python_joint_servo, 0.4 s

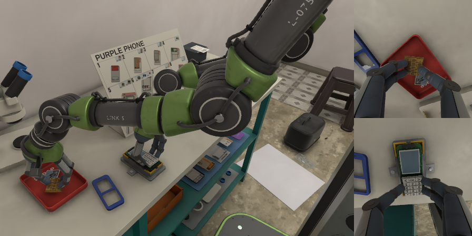R joints -47 21 57 31 -48 128, 431 217 50, 1 0 -100, -10 -100 0, 32, tips 0 -25 145, 12 24 147, -12 24 147. L joints 21 17 64 -17 -43 -153, 582 433 49, 1 0 -100, 78 63 0, 21, tips 0 19 144, 12 -19 146, -12 -19 146. Torso joints 795. Base. Camera 83 646 612, 41 -69 -60, -84 -55 5
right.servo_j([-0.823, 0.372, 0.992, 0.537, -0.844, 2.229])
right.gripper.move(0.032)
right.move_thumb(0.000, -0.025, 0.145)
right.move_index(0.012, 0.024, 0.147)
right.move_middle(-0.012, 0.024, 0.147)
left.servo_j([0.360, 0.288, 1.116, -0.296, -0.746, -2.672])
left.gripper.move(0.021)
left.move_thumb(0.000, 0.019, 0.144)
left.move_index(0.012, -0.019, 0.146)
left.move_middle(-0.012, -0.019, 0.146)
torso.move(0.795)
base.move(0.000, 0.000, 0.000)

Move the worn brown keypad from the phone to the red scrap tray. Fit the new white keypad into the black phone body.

right.servo_j([-0.826, 0.402, 0.928, 0.536, -0.827, 2.233])
right.gripper.move(0.018)
right.move_thumb(0.000, -0.008, 0.140)
right.move_index(0.012, 0.011, 0.143)
right.move_middle(-0.012, 0.009, 0.143)
left.servo_j([0.357, 0.317, 1.016, -0.318, -0.685, -2.650])
left.gripper.move(0.006)
left.move_thumb(0.000, 0.007, 0.139)
left.move_index(0.012, -0.008, 0.142)
left.move_middle(-0.012, -0.010, 0.143)
